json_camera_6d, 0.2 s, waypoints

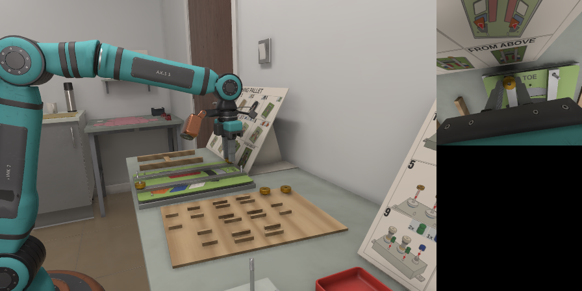R 36 36 934, 5 97 24, 42 20 -89, 26. Camera 310, -4 -97 -24
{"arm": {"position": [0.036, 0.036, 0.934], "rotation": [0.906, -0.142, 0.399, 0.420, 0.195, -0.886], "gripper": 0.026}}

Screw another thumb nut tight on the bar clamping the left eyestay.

{"arm": {"position": [0.035, 0.036, 0.934], "rotation": [0.908, -0.140, 0.395, 0.416, 0.198, -0.887], "gripper": 0.021}}
